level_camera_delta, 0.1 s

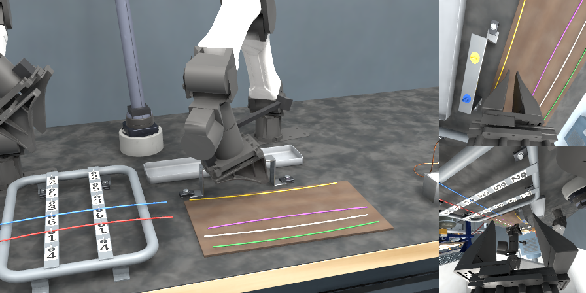R -341 384 958, 63 78 8, -4 -7 100, 75. L 73 471 960, 28 94 20, 38 9 -92, 13. Camera 1377, -1 39 92, 100 2 0

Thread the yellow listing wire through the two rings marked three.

R500500500 L526507518506498487500
